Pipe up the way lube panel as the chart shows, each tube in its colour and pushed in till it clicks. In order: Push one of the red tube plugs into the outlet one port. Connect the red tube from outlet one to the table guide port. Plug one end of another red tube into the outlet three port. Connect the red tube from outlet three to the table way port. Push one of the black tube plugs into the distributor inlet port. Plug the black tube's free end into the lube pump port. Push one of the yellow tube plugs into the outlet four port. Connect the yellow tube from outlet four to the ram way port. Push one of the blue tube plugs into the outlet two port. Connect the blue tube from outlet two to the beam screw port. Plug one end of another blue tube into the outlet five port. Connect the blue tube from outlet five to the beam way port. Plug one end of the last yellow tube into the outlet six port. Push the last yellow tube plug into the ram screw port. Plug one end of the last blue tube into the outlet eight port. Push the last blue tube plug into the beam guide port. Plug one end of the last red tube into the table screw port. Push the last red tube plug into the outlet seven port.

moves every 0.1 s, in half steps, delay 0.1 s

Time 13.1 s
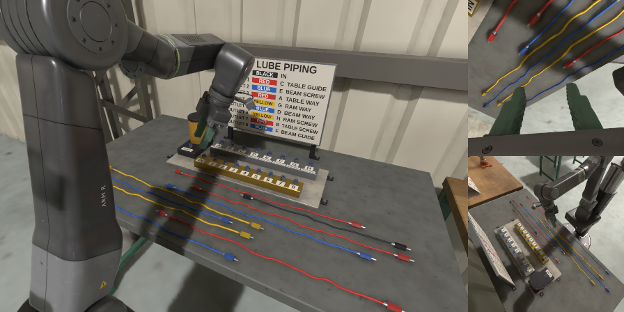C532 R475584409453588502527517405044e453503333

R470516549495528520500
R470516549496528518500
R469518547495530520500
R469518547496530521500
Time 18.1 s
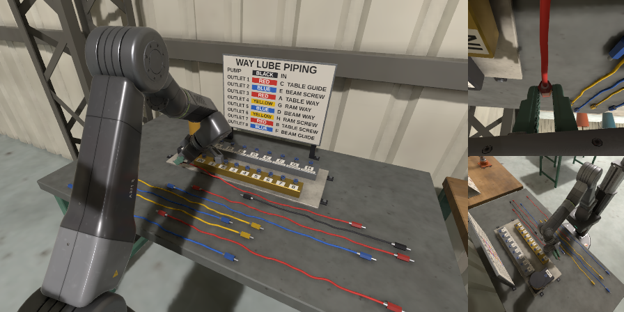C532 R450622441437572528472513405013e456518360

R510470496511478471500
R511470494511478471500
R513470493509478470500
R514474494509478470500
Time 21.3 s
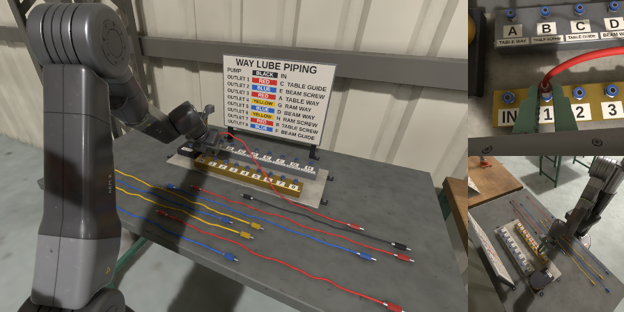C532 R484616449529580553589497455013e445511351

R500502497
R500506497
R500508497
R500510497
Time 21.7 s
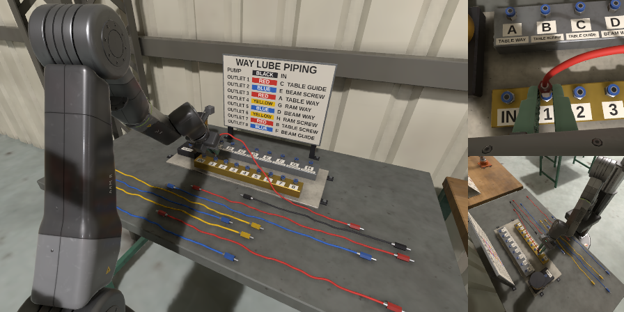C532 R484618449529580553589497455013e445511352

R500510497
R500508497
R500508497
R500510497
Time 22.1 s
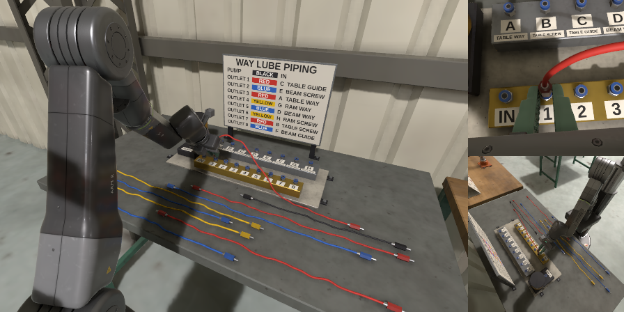C532 R484620449529580553589497455013e446512353

R500514497
R500516497
R500516497
R500520497
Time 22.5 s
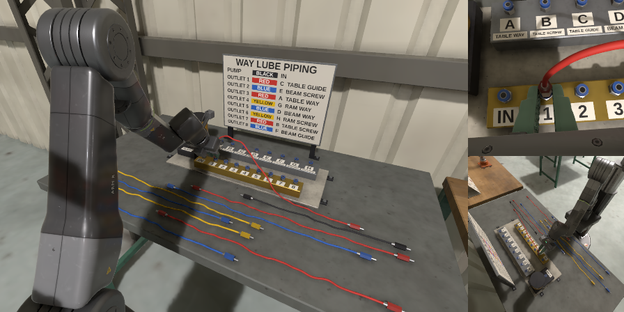C532 R484621449529579554589497455013e446512354

R501524499
R501528499
R500500500500500500500
hold
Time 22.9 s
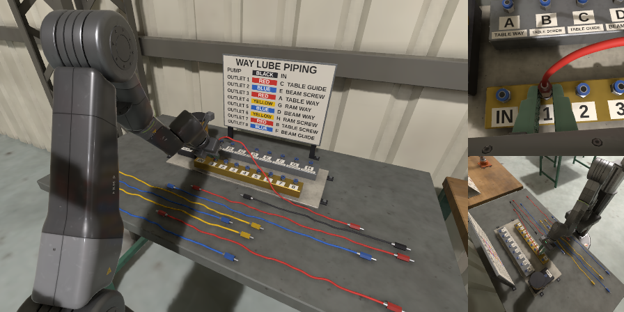C532 R484622449529579554589497455013e447513355

R500500497497500500500
hold
hold
hold
R500496497499500501500
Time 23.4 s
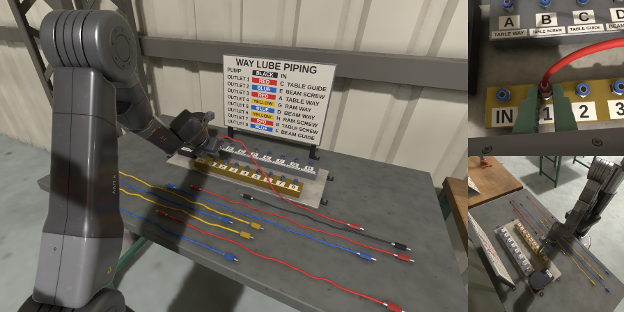C532 R484622449529579553590497455013e446513355

R500494497
hold
hold
R500498497
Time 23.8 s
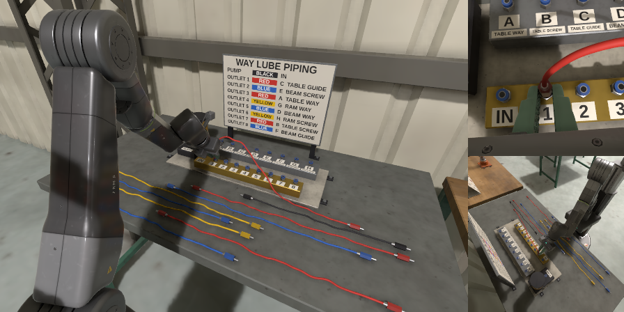C532 R484622449528580553590498456013e446513355

hold
hold
hold
R500498497500500500511
hold
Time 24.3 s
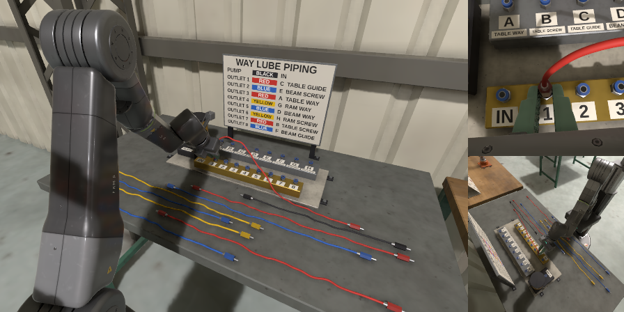C532 R484622449528580553590498455013e446513355

hold
hold
R500496497
R494476489
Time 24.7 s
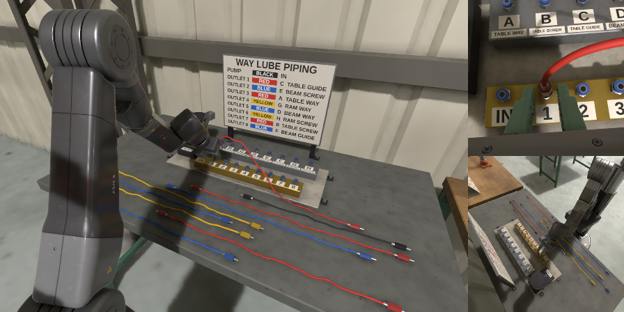C532 R484622449528580553590498455024e446513355

R487450476
R485428472499500499500
R492418476497498497500
R508422477490494496500
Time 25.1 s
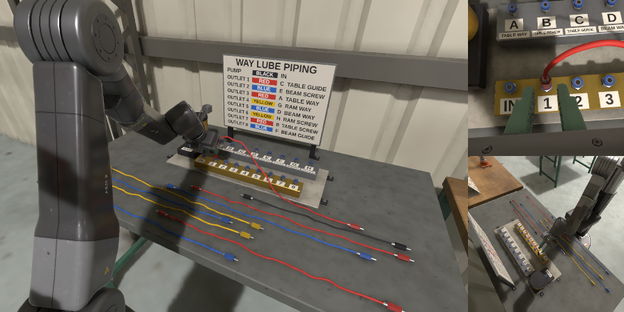C532 R482613445529580553590497456024e444508346

R528434471480488495500
R544454465476482494500
R557472458472480492500
R565484454470480491500
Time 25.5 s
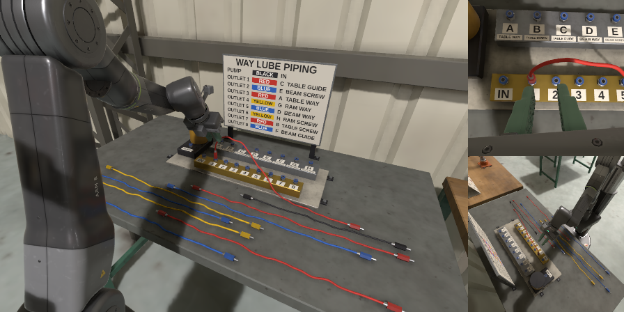C532 R489598438527586544593487467024e445504336

R565492454469480489500
R568496454469480489500
R568498454471480489520
R567500456471480489500
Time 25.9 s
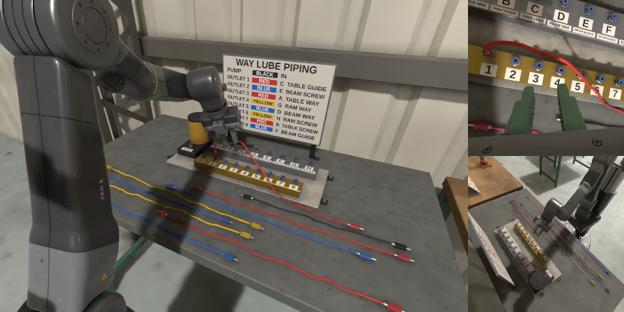C532 R503596428528592527596475486024e449504337

R567500456469480489500
R567502456469480489500
R567500456471480489500
R565500454471480489500
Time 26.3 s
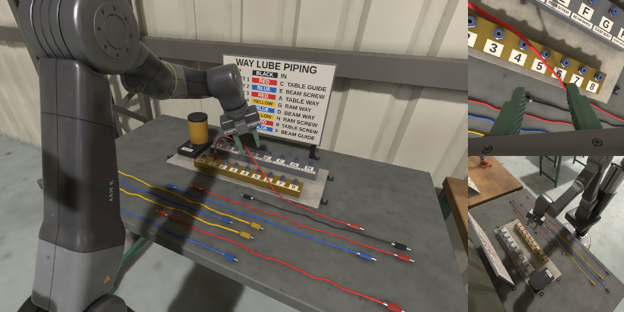C532 R518597419532594511594467508044e455506341

R565500454470480488500
R565500454470480488500
R565500454470480491500
R565500454470480491500
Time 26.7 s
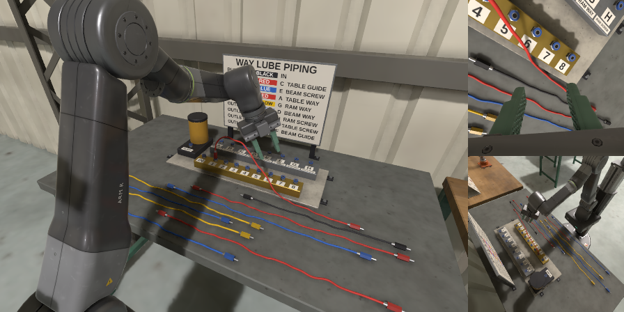C532 R532597409538592496589465530044e460509343

R567500456471480489500
R567500456470480488500
R565500454470480488500
R565502454471480489500
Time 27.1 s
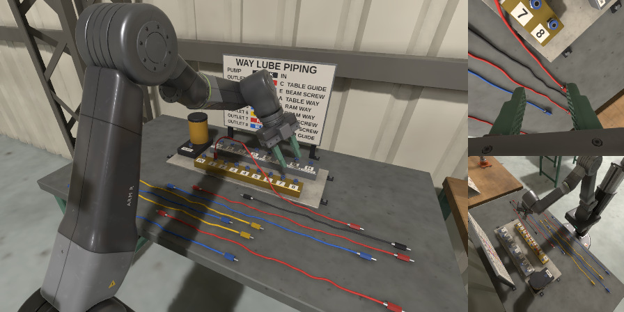C532 R545597401545588484581467548044e465511345

R565500454471480489500
R564502456471480489500
R564504456470480488500
R564510456470480488500
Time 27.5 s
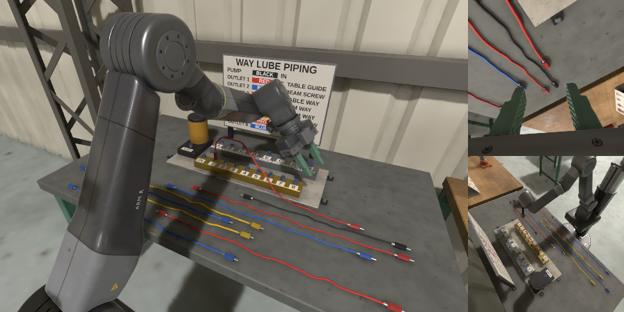C532 R560598391555579473570474567044e471514346

R564516456470480491500
R560526460471480489500
R554538460471480489500
R544550468473480491500
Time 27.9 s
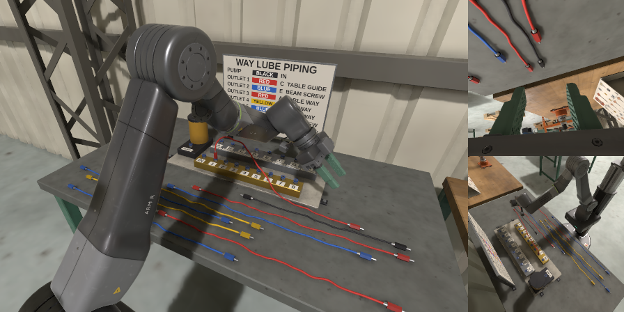C532 R574602382565568465557486581044e479518348

R535560475476482491500
R522556482483488492500
R514546488491494495500
R506526494
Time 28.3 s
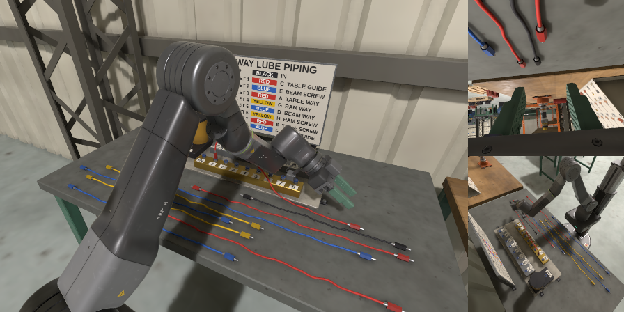C532 R583615376574556463546499589044e488525351

hold
hold
hold
hold
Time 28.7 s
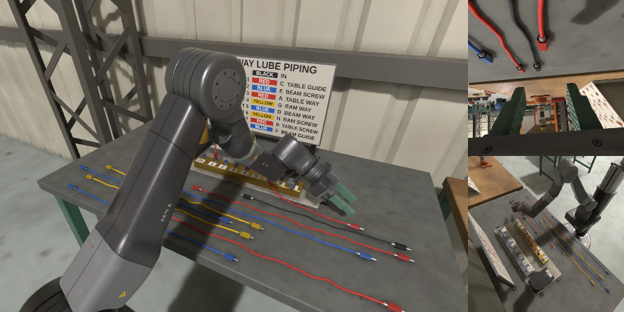C532 R583618376574556463545499589044e489526352

hold
R497496500
hold
R497498500
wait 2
R511518494499500501478
R524540489
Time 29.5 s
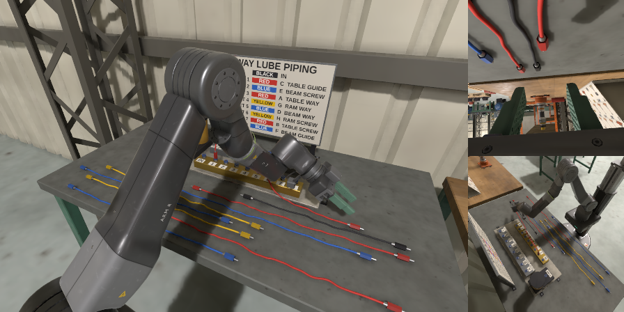C532 R583618376574556463545499589044e489526352

R528554488
R521554490
R508544494
R501530499
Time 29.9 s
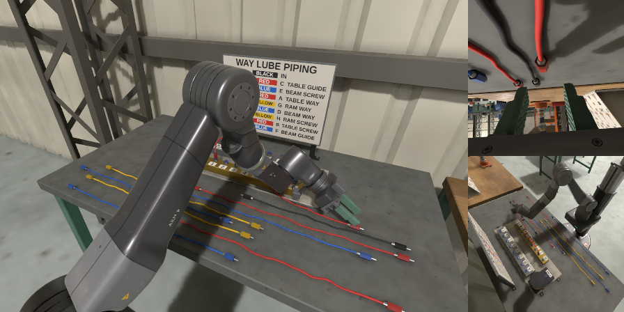C532 R589630374574556462545500589022e497534354

R502514504
R503506508
R502502507
R500504503
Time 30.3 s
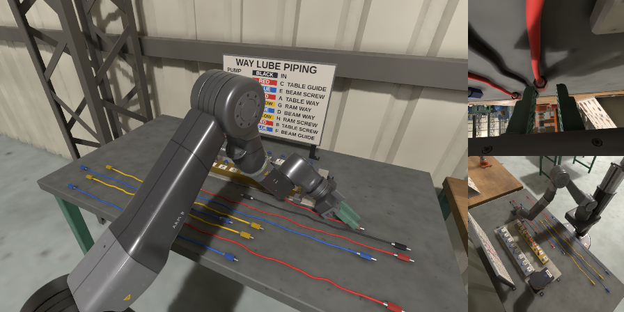C532 R589633375574556462545500589022e498536356

R499506499
R499504499
hold
hold
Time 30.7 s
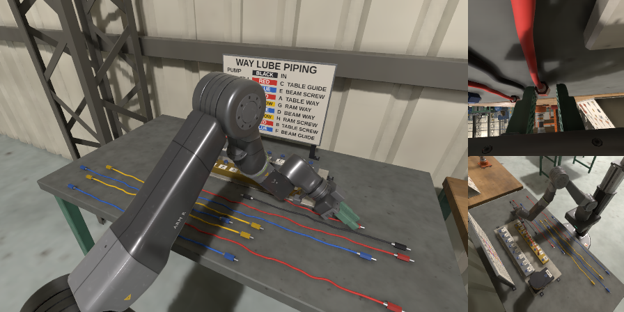C532 R590634375574556462545500589022e498537356

R497500500500500500478
hold
R499498499
hold
hold
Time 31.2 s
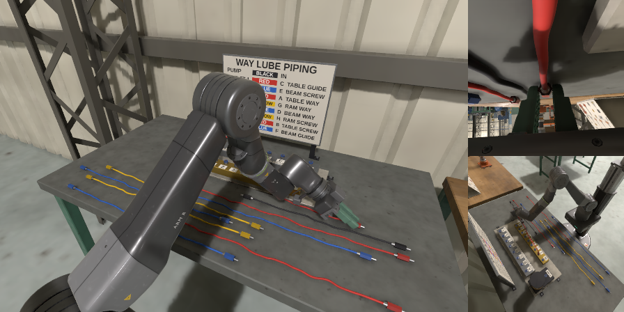C532 R590634375574556462545500589013e498537356

hold
R492476506
R488452513501500501500
R483432517506504503500
R482426519513510504500
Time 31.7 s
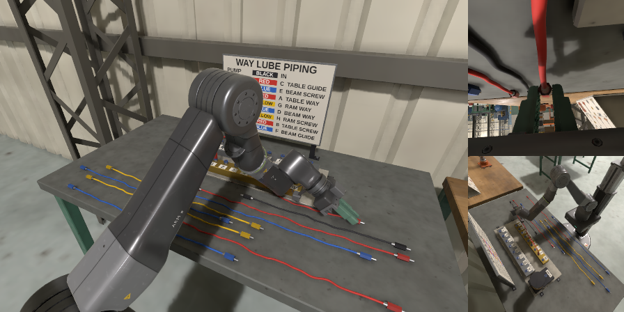C532 R588628377573557463546500589013e494532355

R479422522521516507500
R477424525526520508500
R473428532527522509500
R468436539529522511500
